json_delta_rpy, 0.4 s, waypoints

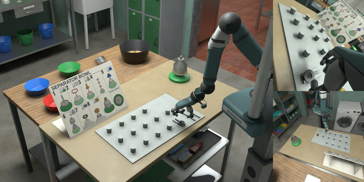R 282 324 57, 0 -1 -100, 59 81 0, 30, tips 16 16 107, 16 78 107, 6 44 74. Base. Camera -883 1121 1158, 76 -34 -55, -41 -91 0

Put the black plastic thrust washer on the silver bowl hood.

{"arm": {"position": {"x": -0.3, "y": 2.1, "z": -43.2}, "rotation": {"roll": 0.2, "pitch": 0.3, "yaw": 0.2}, "grip": 0.32, "thumb": {"thumb_x": -0.1, "thumb_y": -0.2, "thumb_z": -0.1}, "index": {"index_x": -0.3, "index_y": 0.4, "index_z": -0.2}, "middle": {"middle_x": 0.0, "middle_y": 0.0, "middle_z": -0.6}}}
